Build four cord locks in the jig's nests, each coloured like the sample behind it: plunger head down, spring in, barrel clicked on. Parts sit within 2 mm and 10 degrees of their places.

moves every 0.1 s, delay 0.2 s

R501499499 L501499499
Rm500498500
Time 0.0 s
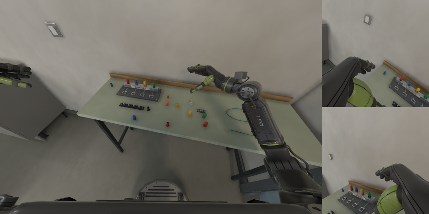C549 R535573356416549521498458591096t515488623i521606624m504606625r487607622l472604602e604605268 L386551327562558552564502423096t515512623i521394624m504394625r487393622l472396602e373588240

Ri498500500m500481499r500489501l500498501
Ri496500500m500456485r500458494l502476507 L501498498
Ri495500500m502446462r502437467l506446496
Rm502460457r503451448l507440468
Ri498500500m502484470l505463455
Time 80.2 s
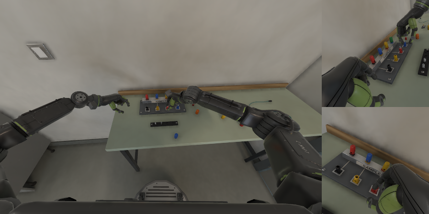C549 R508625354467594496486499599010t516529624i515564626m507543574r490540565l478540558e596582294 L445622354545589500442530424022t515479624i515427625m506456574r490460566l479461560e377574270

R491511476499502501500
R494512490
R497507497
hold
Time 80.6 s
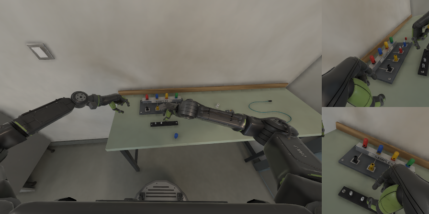C549 R504629341466594497491500600010t516529624i515564626m507543574r490540566l479539560e595587292 L445622354545589500442530424022t515479624i515427625m506456574r490460566l479461560e377574270

hold
hold
R500504498
R498510498501500499500
R496514498
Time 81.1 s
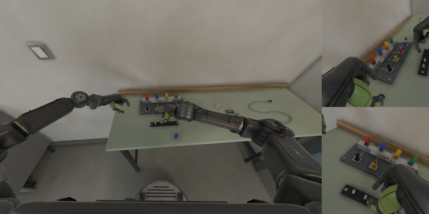C549 R503631341466594497491500600010t516529624i515564626m507543574r490540566l479539560e595588292 L445622354545589500442530424022t515479624i515427625m506456574r490460566l479461560e377574270

R496515498e495505500
R497513498
R498508499
R499504499
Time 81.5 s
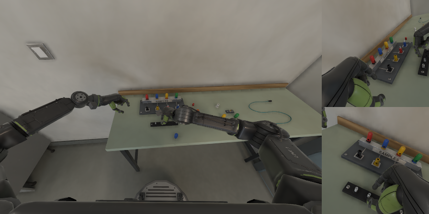C549 R501637340467594497491499600010t516529624i515564626m507543574r490540566l479539560e593591292 L445623354545589500442530424022t515479624i515427625m506456574r490460566l479461560e377574270

hold
R501499499
hold
hold
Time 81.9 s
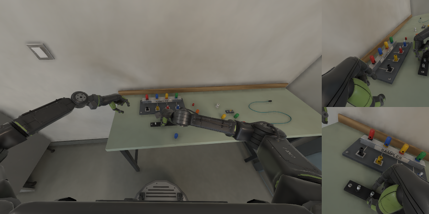C549 R500639340467594497491499600010t516529624i515564626m507543574r490540566l479539560e592592292 L445623354545589500442530424022t515479624i515427625m506456574r490460566l479461560e377574270

hold
R502499499
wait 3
Rt499504500i500494500
hold
Ri501494500
Rt500503500i501494500
